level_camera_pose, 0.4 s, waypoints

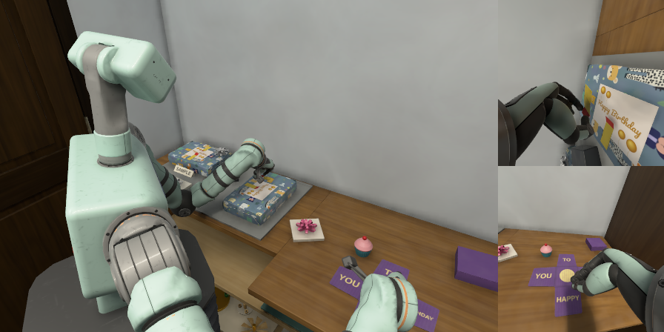R 238 590 477, -23 83 51, 92 0 40, 0, tips 10 33 104, 18 39 104, 3 41 105. L 12 644 1032, -30 88 37, -78 0 -62, 6, tips 15 -25 91, 15 -51 92, 5 -37 56. Base. Camera 750, -3 50 86, 100 5 0
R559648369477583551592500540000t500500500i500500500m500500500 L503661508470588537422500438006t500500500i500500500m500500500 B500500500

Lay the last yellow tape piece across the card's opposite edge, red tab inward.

R559648369478583551592500540000t501503499i500502500m500499500 L506667501462588528441500419000t500498499i501504498
